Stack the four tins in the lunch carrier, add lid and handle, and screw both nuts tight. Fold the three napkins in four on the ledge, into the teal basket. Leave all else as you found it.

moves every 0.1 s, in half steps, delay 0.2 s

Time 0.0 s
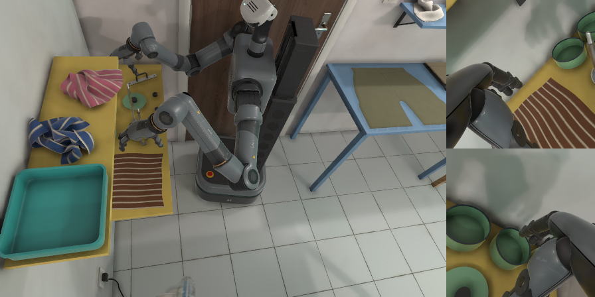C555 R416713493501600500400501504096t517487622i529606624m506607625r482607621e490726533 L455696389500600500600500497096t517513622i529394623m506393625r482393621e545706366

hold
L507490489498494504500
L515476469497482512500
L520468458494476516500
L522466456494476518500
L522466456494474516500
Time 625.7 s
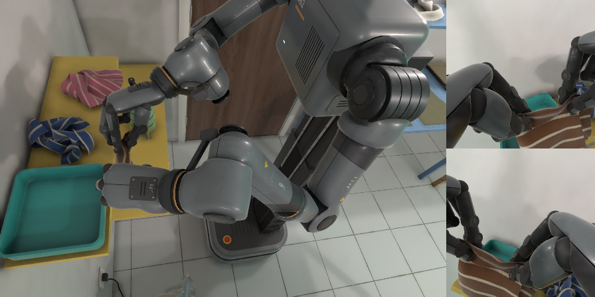C555 R462612328480584450407468483000t516534624i524549625m506548624r486543556e502617439 L465612309464585539593532518000t516464624i524450625m506450625r486457556e570638312

R481514492501502494500e490486495 L483514492501500494500
R481514492501500494500 L483514492501500492500
R481514492501500492500 L481514492503500492500
R480514496503500492500 L479514492503500492500
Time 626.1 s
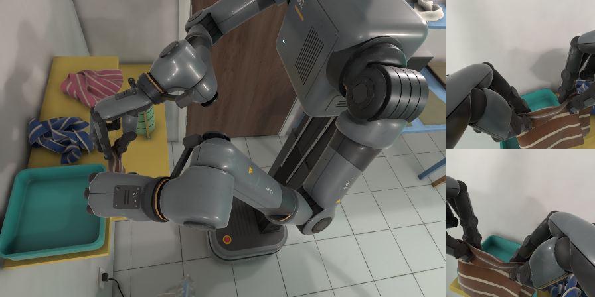C555 R457616326484586451405473483000t516534624i524549625m506548624r486543556e500614438 L461615307468586539595527518000t516464624i524450625m506450625r486457556e566637311

R480514496503500492500e490490495 L479514494501500492500
R480514496501500492500e486484499 L480514496501500492500
R478514496501500492500e486480501 L480514496501500492500
R478514496501500492500e488480499 L480514496501500492500
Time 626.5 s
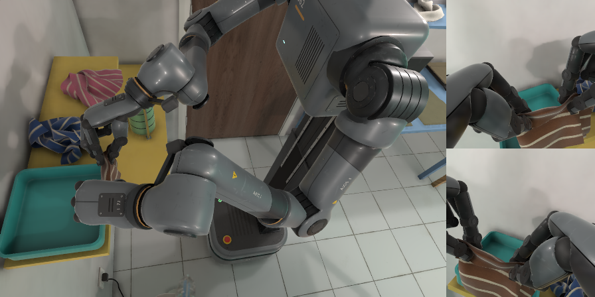C555 R453619325490587452404479482000t516534624i524549625m506548624r486543556e498612437 L457618306473587541596521518000t516464624i524450625m506450625r486457556e562636309

R480514496501500492500e490486495 L480514494501500492500
R478514498501500492500 L480514494501500492500
R478512496501500492500 L478512496501500492500
R476510496501500492500 L476510496503500492500
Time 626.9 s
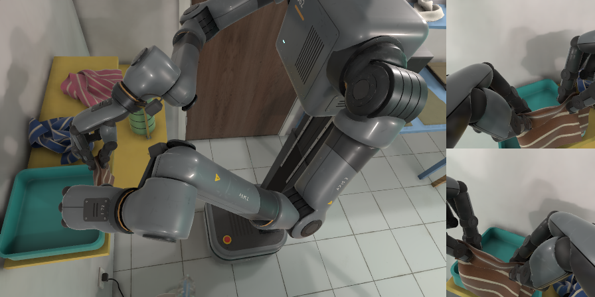C555 R449623324495588453403485482000t516534624i524549625m506548624r486543556e496609436 L453622305479588542597515518000t516464624i524450625m506450625r486457556e558634307

R476508498501500490500e491482491 L476508496503500492500
R476510498503500490500e487476493 L476510496501500492500
R476510498503500492500e487476493 L476510496501500490500
R476510498501502492500e489478493 L476510496501500490500
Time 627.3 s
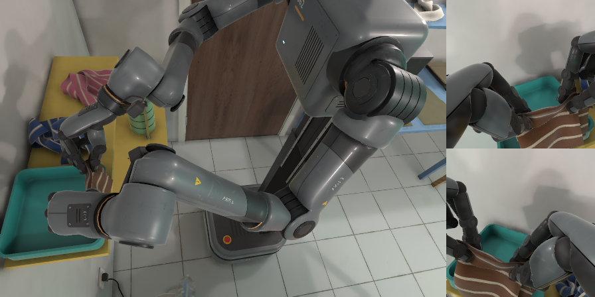C555 R445625323501589453402491482000t516534624i524549625m506548624r486543556e495607434 L449624304484589543598509518000t516464624i524450625m506450625r486457556e554631306

R480512498501502492500 L482512496501500492500
R486516499501500492500 L486516499501500494500
R490518499501500494500 L490518499500500496500
R490516501501500494500 L490518499501500494500
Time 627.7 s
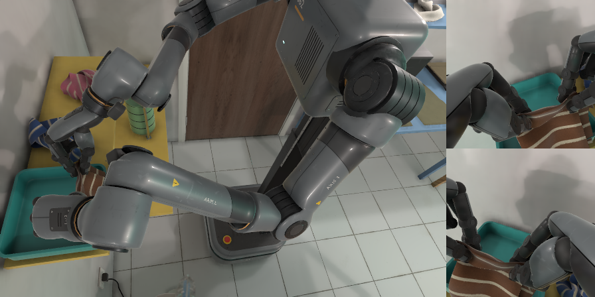C555 R440628322506589455402498482000t516534624i524549625m506548624r486543556e493602432 L444627303490589544598502518000t516464624i524449625m506450625r486457556e548628305

R490516499501500494500 L490518499501498494500
R486518499501500494500 L488518497501498494500
R486520499502500496500 L486520497500500496500
R484520498 L484520496500500496500
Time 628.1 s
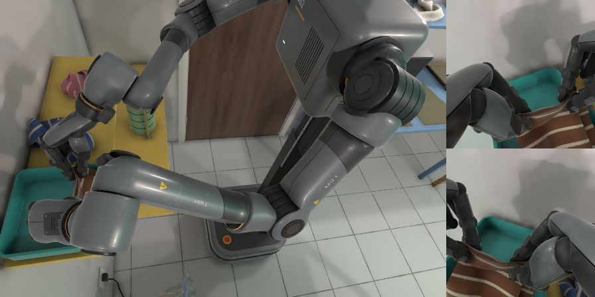C555 R438632321511589455402503482000t516534624i524549625m506548624r486543556e493602430 L442631302494589545598498519000t516464624i524449625m506450625r486457556e546627305

R484520498500500498500 L484520498
R484520498500500496500 L484520498500500498500
R484518498 L484518498500500498500
R484518500500500498500 L486518497500500496500
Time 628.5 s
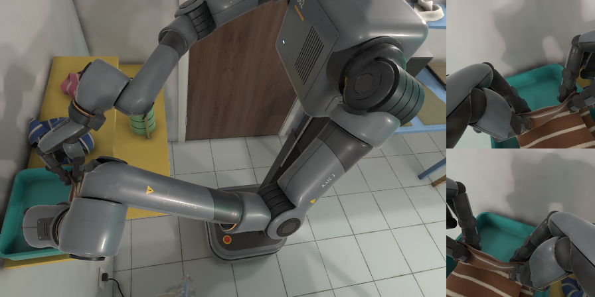C555 R434636321513589456402506482000t516534624i524549625m506548624r486543556e494601427 L438636302496589545598495519000t516464624i524449625m506450625r486457556e544626305

R490512501 L492512497
hold
L500498500
hold
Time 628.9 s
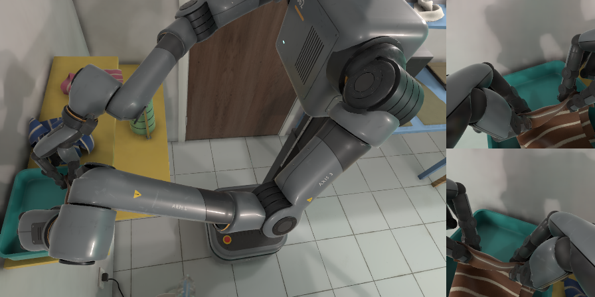C555 R432639320514589456402507482000t516534624i524549625m506548624r486543556e494601425 L436639301498589545598493519000t516464624i524449625m506450625r486457556e542625306

hold
hold
hold
R500500500
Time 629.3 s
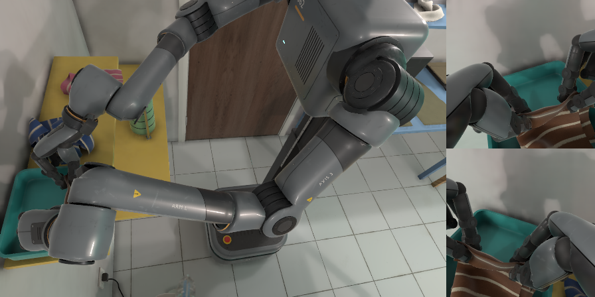C555 R432639321514589456402507482000t516534624i524549625m506548624r486543556e494601425 L436638301498589545598493519000t516464624i524449625m506450625r486457556e542625306

hold
hold
hold
hold
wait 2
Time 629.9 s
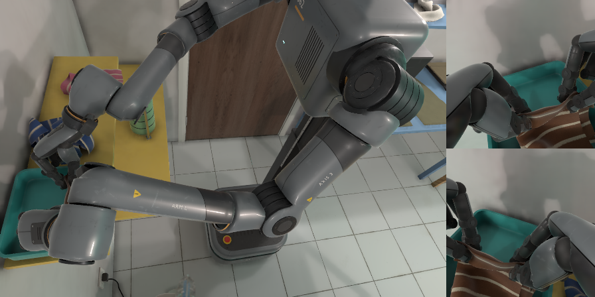C555 R432639320514589456402507482000t516534624i524549625m506548624r486543556e494601425 L436638301498589545598493519000t516464624i524449625m506450625r486457556e542625306

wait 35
R498500500 L500500500
R492502499 L494502499
R486504499 L486504497
R482506498 L482506496
R482506498 L482508496
R482506498 L482506498
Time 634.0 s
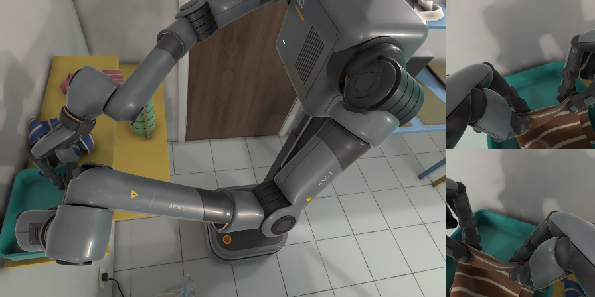C555 R430640320514589456402507482000t516534624i524549625m506548624r486543556e494600423 L434639301498589545598493519000t516464624i524449625m506450625r486457556e540624306

R484504498 L484504498
R486504499 L486506497
R486504499 L488506497
R488506499 L488506497
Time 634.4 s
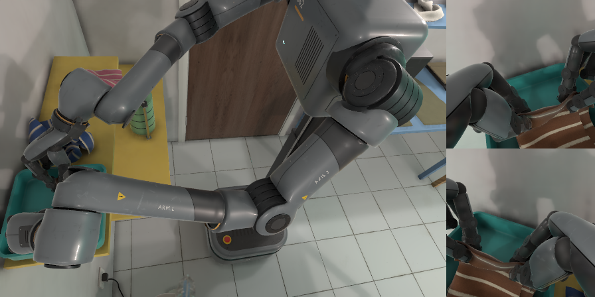C555 R426641319514589457402507482000t516534624i524549625m506548624r486543556e495598420 L430641300498589545598493519000t516464624i524449625m506450625r486457556e537622306

R488508499 L488506499
R488506499 L488506499
R488506499 L488506499
R488508501 L490508499
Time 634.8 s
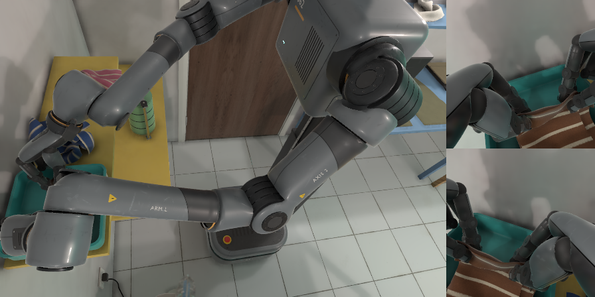C555 R423643319514589456402507482000t516534624i524549625m506548624r486543556e495597417 L427642300498589545598493519000t516464624i524449625m506450625r486457556e535620306

R490510501 L490510497
R494508499 L494508497
hold
hold
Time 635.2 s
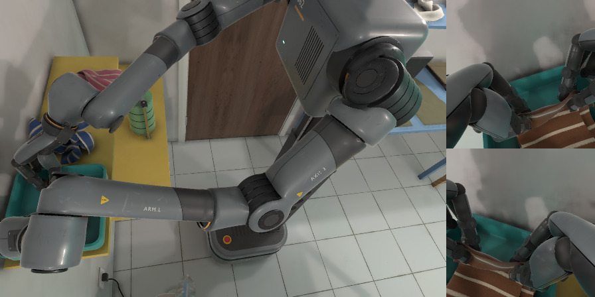C555 R421645319515589457402507482000t516534624i524549625m506548624r486543556e496595414 L425644299498589545598493519000t516464624i524449625m506450625r486457556e534619306

hold
hold
hold
hold
hold
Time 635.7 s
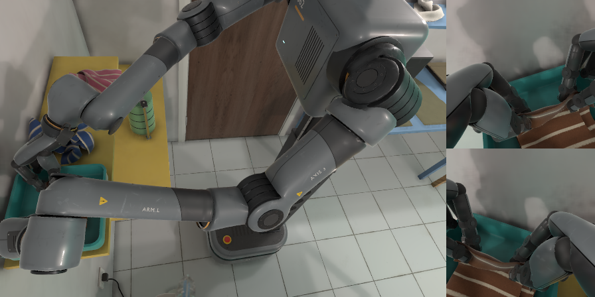C555 R421645318514589457402507482000t516534624i524549625m506548624r486543556e496595414 L425644299498589545598493519000t516464624i524449625m506450625r486457556e534619306

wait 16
Lt505467485
Rt503524490i499492496m500495496r500500502 Lt503476491i499510496m500506495r500501502
Rt501501498i501513502m500515501r500499505 Lt501501499i501488502m500486500r500501505
Rt501480500i503529501m500526501r500498509 Lt501522500i502474501m500470501r500502509
Rt500472500i503531499m500529500 Lt500529500i502474499m500474500r500501508
Rm500520500r500499505 L500498502t500526500i502478498m500482499
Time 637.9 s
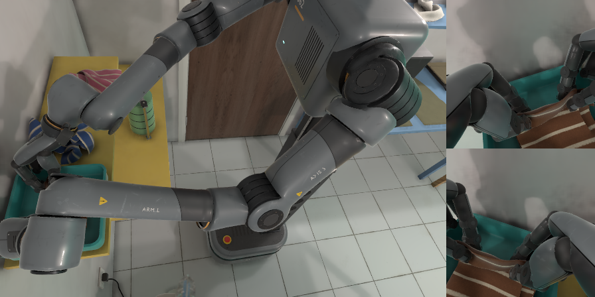C555 R421645319514589457402507482003t517537623i524556626m506556624r487542560e496595414 L425644299498589545598493519002t517462623i524444626m506443624r487458560e534619306

Rt500489500m500512500 Lt500512499i501488498m500491499r500500502
Rt500497500 Lt500503500
Rr500500501 Li500498500
hold
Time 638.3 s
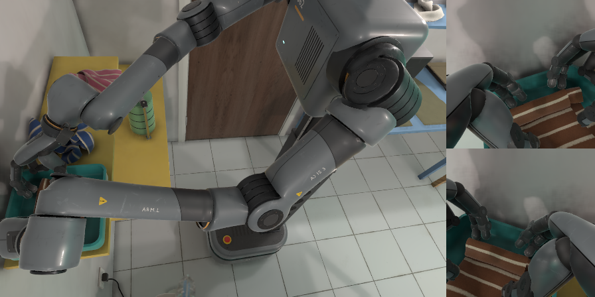C555 R421645319514589457402507482057t517510624i527584624m506582625r487540566e496595414 L425644299498589545598493519056t517490624i527417625m506418625r487459566e534619306

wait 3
R500496500 L500498500500500502500
R500492500500500504500 L500492500500500504500
R500488500499500506500 L500488500499500506500
R502486502499500508500 L500484500499500508500
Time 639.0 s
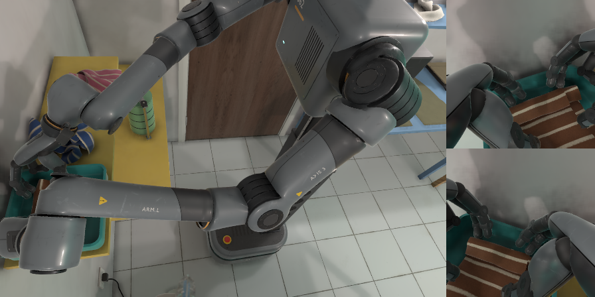C555 R421645318514589457402507482058t517510624i527584624m506584625r487540567e496595414 L425644299497589545598494519057t517490624i527416625m506416625r487459566e534620306

R502482500497500510500 L502482500499500510500
R502480502497500510500 L504480500499500510500
R504478502499500508500e494502521 L504478500499500508500
R506476501499500508500e492500521 L504474502497500510500
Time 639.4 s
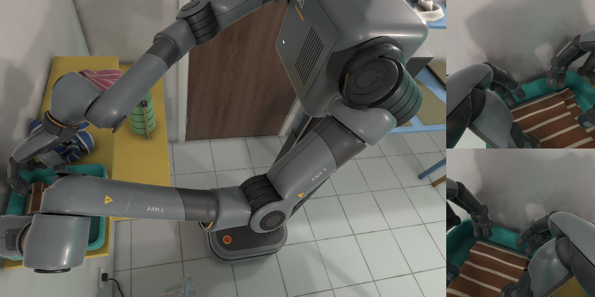C555 R421642318509589456402501482058t517510624i527584624m506584625r487540567e495597417 L425641299492589544598499519057t517490624i527416625m506416625r487459566e535621306

R508472501499500508500e492500519 L508472503497500508500
R512470501499500506500 L512470503499500506500
R516466504 L516464504
R520464506 L520462504
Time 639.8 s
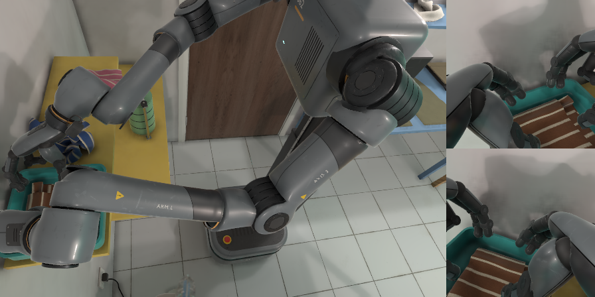C555 R422637319503589455402495482058t517510624i527584624m506584625r487540567e494597421 L426636299487589543598506519057t517490624i527416625m506416625r487459566e538622306

R521460508 L523460506500500498500
R525460507500500496500 L525462509500500496500
R518472506 L518474506
L506488503
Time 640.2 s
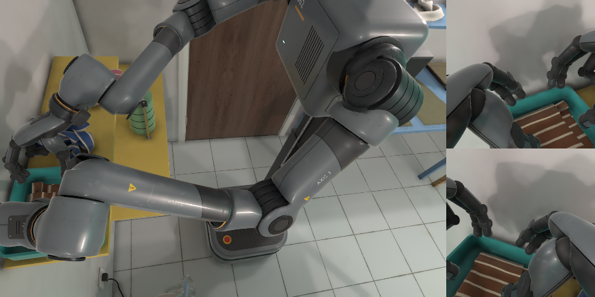C555 R426628320502589455402494482058t517510624i527584624m506584625r487540567e492597427 L430627301486589543598507519057t517490624i527416625m506416625r487459566e540623305

L500498500
hold
hold
hold
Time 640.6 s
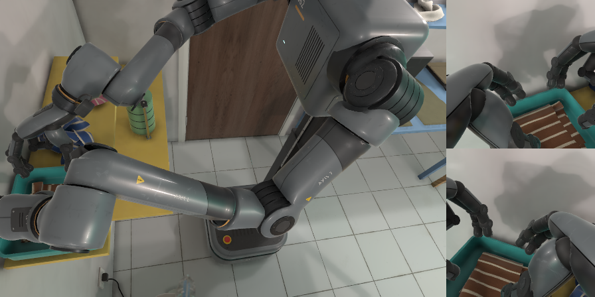C555 R428625321504589455402495482058t517510624i527584624m506584625r487540567e492597427 L432624301487589543598506519057t517490624i527416625m506416625r487459566e540623305

R504498500
R504496498 L504498502
hold
hold
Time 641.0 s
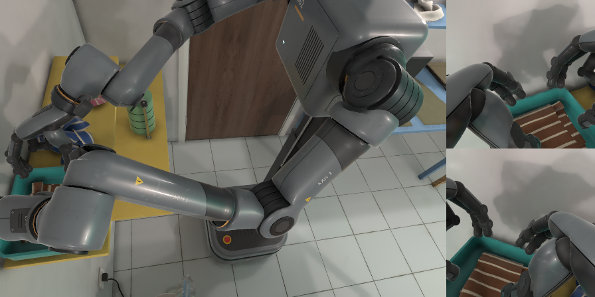C555 R428625320504589455402495482058t517510624i527584624m506584625r487540567e492597427 L432624301487589543598506519057t517490624i527416625m506416625r487459566e540623305

hold
R508496521500500502500 L505496513
R516490542 L512490525
R519486554500500502500e494514560 L515488534500500502500
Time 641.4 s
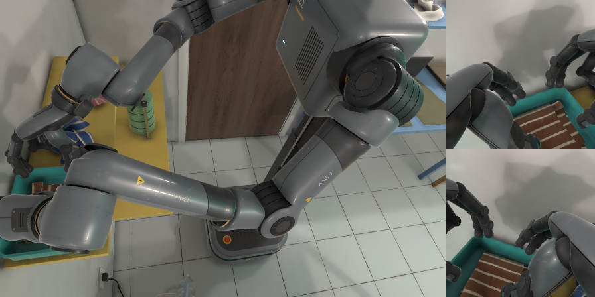C555 R428625320504589455402495482058t517510624i527584624m506584625r487540567e492598429 L432624301487589543598506519057t517490624i527416625m506416625r487459566e540623305

R519484552498500504500 L517488534
R519488550 L517490532500500502500
R517488548500498502500 L513490529500502504500
R513496548504498502500 L513492527
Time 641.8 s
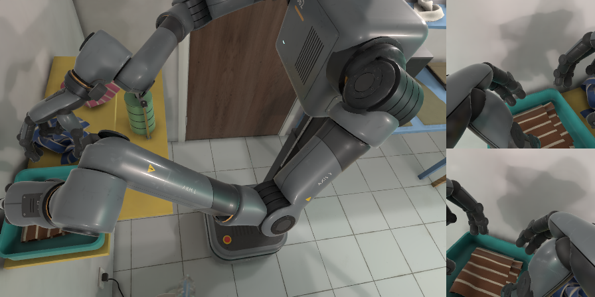C555 R432622331501589454402492483058t517510624i527584624m506584625r487540567e491601441 L435622308486589543598507519057t517490624i527416625m506416625r487459566e542626307

R509504549506500503500 L513492529500500502500
R507506553506502503500 L512496537
R509504555504500502500 L512502543498500502500
R509506555506500503500e507500549 L511506547496500502500
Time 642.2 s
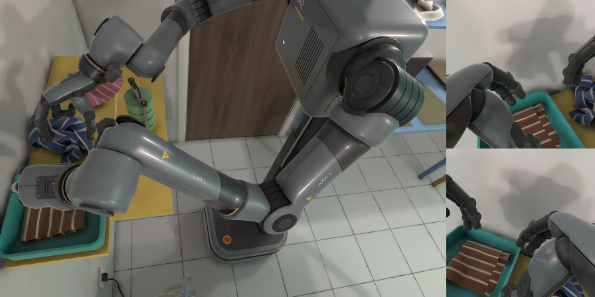C555 R434621342499590456402490482058t517510624i527584624m506584625r487540567e492604451 L438620315484589543598509519057t517490624i527416625m506416625r487459566e545629309

R507506553506500503500 L509506547
R507506551506500503500 L510506545498500502500
R507506553506500503500 L510508545498500502500
R507506553506500503500 L510508545496500504500
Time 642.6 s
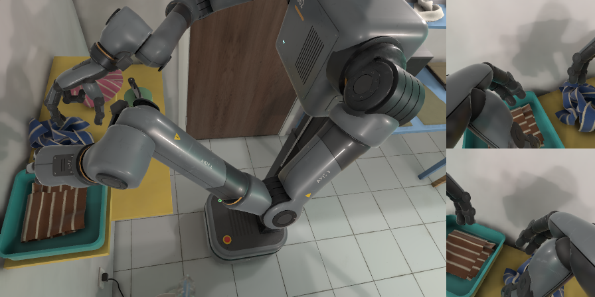C555 R435623354497591459402488482058t517510624i527584624m506584625r487540567e494604461 L440621325483590541598510518057t517490624i527416625m506416625r487459566e547631313

R509504553504500502500 L511506547
R509504553504500502500 L511506547498500502500
R507508553506502503500 L509506547498500502500
R505516547508502503500e516496538 L510514541496500502500
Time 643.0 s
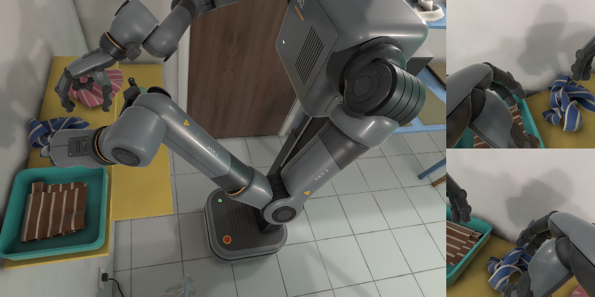C555 R437624365494592462403487482058t517510624i527584624m506584625r487540567e498605471 L442623334481590539597513518057t517490624i527416625m506416625r487459566e549634317

R506522541508500503500e517496534 L508522537496500502500
R506526537508500503500e519500532 L509526535496500504500
R506528537508502505500e519502530 L509528533
R506528539508502505500 L509530533498498502500e520510506
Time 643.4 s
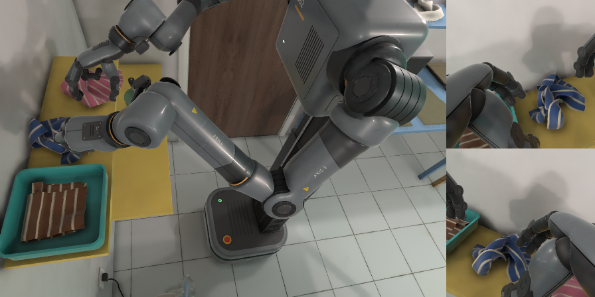C555 R438627376492594467403485482058t517510624i527584624m506584625r487540567e502605479 L443626343479591536597515518057t517490624i527416625m506416625r487459566e552636320

R504524537506502505500 L507528531496498502500
R504516522504500502500 L504520519
hold
R500500500
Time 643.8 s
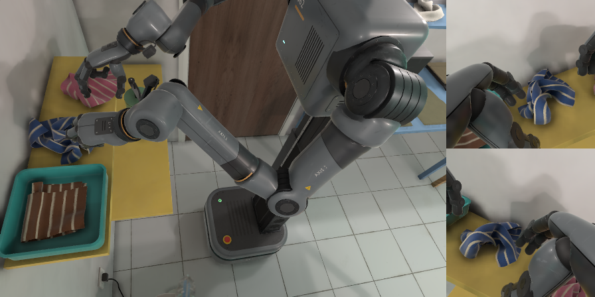C555 R438632383488595471403483483058t517510624i527584624m506584625r487540567e505605483 L445632349478591534597517519057t517490624i527416625m506416625r487459566e555638321

L500500498
hold
hold
R496504496504500496500 L519496490506502503500
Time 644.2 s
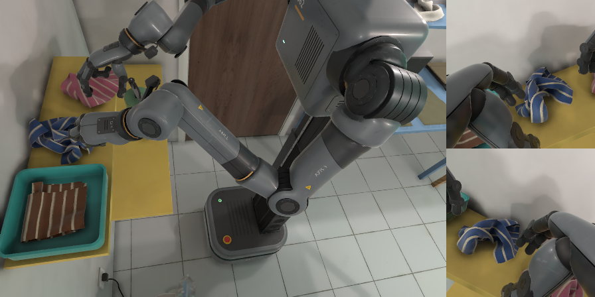C555 R439633384488595472403483482058t517510624i527584624m506584625r487540567e505605484 L445633350478592533597517518057t517490624i527416625m506416625r487459566e556638322

R493508489509502493500 L536494477512502503500
R494510483511502491500 L545496468516502504500
R494510479511500491500 L543496468516504504500
R492510481511500493500 L543496470514504501500
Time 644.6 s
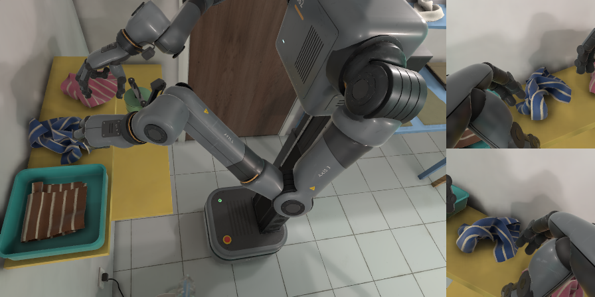C555 R438634383490596475403486482058t517510624i527584624m506584625r487540567e503605482 L448632349477590537597518518057t517490624i527416625m506416625r487459566e560639321

R491510487511502493500 L543494474514502501500
R493512487509502493500 L543494476514502501500
R493510487509500493500 L540498478514504501500
R493510485509500491500 L536516481516504504500
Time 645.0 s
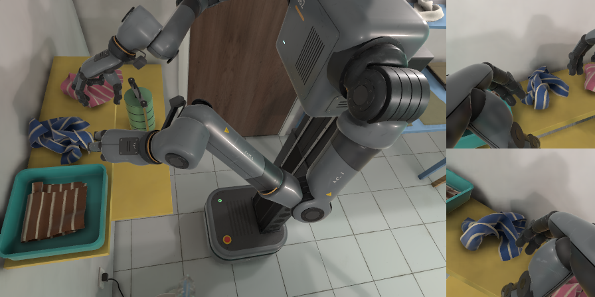C555 R436637379497599483402494482058t517510624i527584624m506584625r487540567e498604474 L459631342475584549597518518057t517490624i527416625m506416625r487459566e573641319

R491510485511500493500 L527536489518502504500
R491512489511500495500 L525546494518502502500
R491510491509500495500 L522546496518504502500
R490512495509500495500 L522546496516504502500
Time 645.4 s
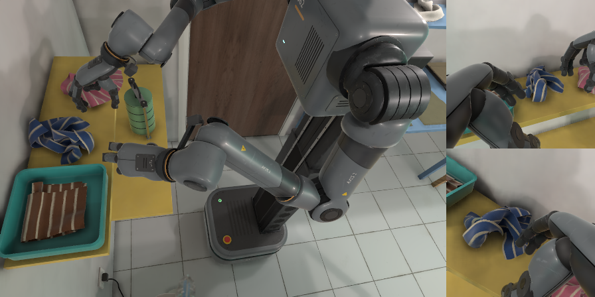C555 R435639376502600491402501482058t517510624i527584624m506584625r487540567e495602468 L466635339475577559597518518057t517490624i527416625m506416625r487459566e584642321

R491512493508500497500 L524546496516504504500
R491512493508500497500 L524544496518502504500
R491510491508500497500 L522544496518502502500
R491512491509500495500 L516546498514502501500
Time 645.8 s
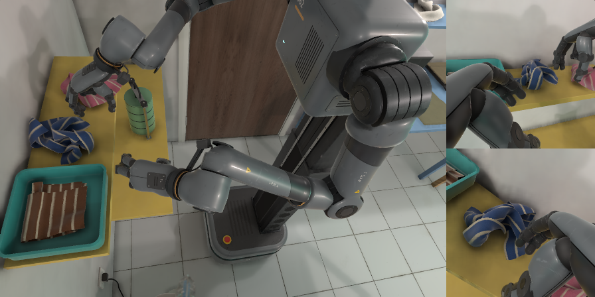C555 R433642375506600497402505482058t517510624i527584624m506584625r487540567e493601463 L471645339475568569597518518057t517490624i527416625m506416625r487459566e593641324

R491514493509500495500 L510548497512502503500
R491512493508500497500 L506548499512502503500
R490514495506500497500 L504548500512502501500
R492516495 L504548500512502501500
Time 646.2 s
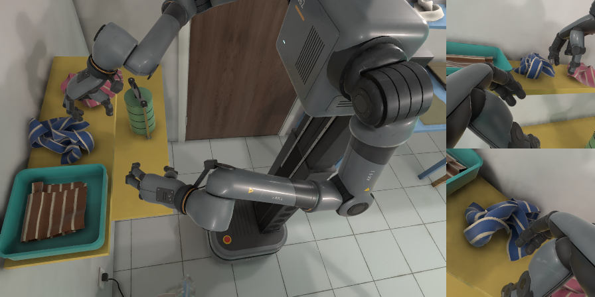C555 R431645374509600503402509482058t517510624i527584624m506584625r487540567e492600459 L474653339474561575597518518057t517490624i527416625m506416625r487459566e597641325

R494518495502500498500 L506548499510502501500
R498518496 L506548499510502501500
R498516496502498500500 L506542501510502503500
R498512498 L504526500508502503500
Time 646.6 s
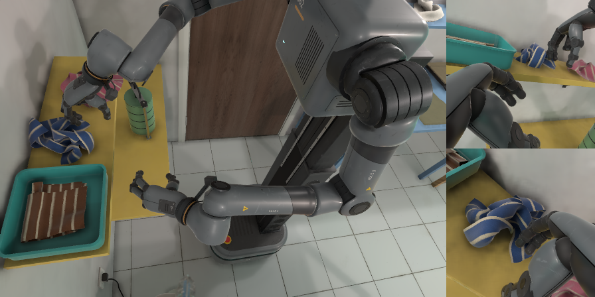C555 R430649372511599507402512483058t517510624i527584624m506584625r487540567e491601455 L476664339475553581597517518057t517490624i527416625m506416625r487459566e597640325

hold
L500500500
hold
hold
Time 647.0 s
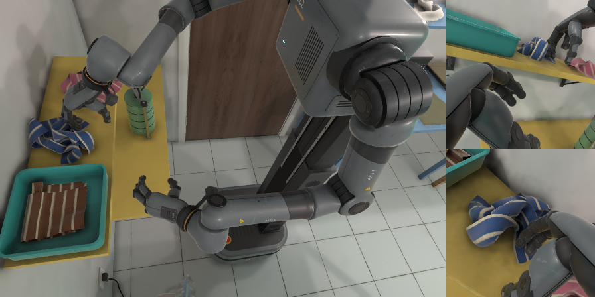C555 R430651372511599507402512482058t517510624i527584624m506584625r487540567e491601454 L476669339475549583597518518057t517490624i527416625m506416625r487459566e597641325

L500500500
R500502500
hold
R500502500
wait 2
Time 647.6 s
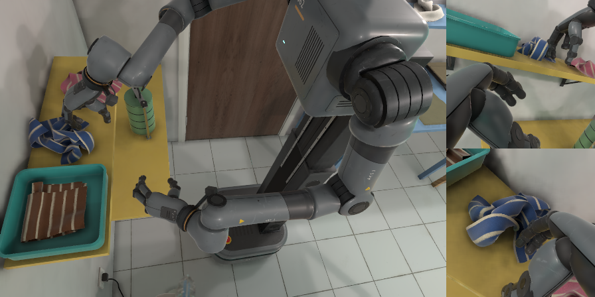C555 R429651372511599507402512482058t517510624i527584624m506584625r487540567e491601454 L476669339475549583597518518057t517490624i527416625m506416625r487459566e597641325

hold
R500502500
hold
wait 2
R502502500
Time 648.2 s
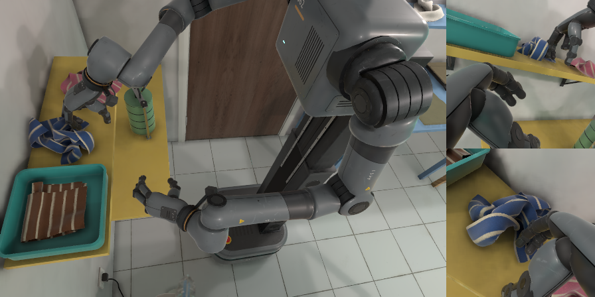C555 R429651372511599507402512482058t517510624i527584624m506584625r487540567e491601454 L476669339475549583597518518057t517490624i527416625m506416625r487459566e597641325

hold
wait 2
R500502500
hold
R500502500
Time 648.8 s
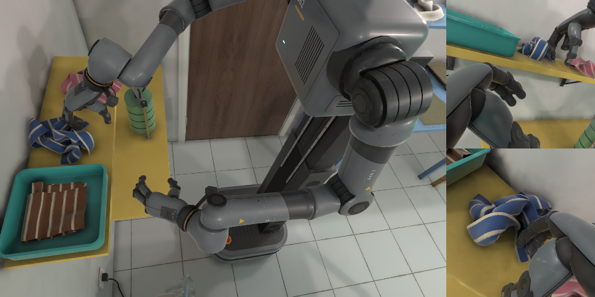C555 R430652372511599507402512482058t517510624i527584624m506584625r487540567e491601454 L476669339475549583597518518057t517490624i527416625m506416625r487459566e597641325

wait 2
R500502500
hold
R500502500
hold
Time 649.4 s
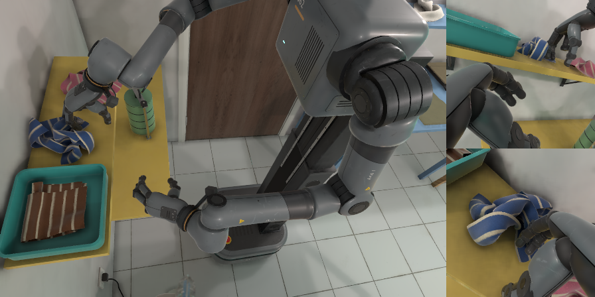C555 R430652372511599507402512482058t517510624i527584624m506584625r487540567e492602454 L476669339475549583597518518057t517490624i527416625m506416625r487459566e597641325

hold
hold
hold
R500502500
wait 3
